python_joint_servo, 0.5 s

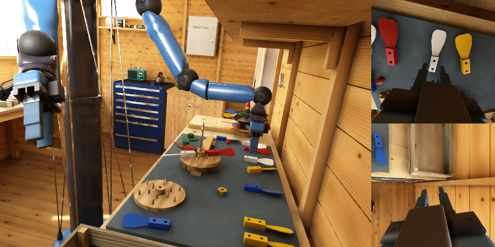R joints 20 -2 129 0 -84 -69, 506 -370 255, 64 -23 -73, 52 -57 64, 30. L joints 20 29 63 0 -92 11, 576 393 71, -1 0 -100, 50 -86 0, 30. Torso joints 836. Base. Camera 1003 -512 432, -64 72 -27, 73 68 8
right.servo_j([0.349, -0.032, 2.252, 0.000, -1.471, -1.202])
right.gripper.move(0.030)
left.servo_j([0.344, 0.509, 1.094, 0.000, -1.610, 0.185])
left.gripper.move(0.030)
torso.move(0.836)
base.move(0.000, 0.000, 0.000)

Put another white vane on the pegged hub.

left.servo_j([0.339, 0.507, 1.049, -0.004, -1.561, 0.189])
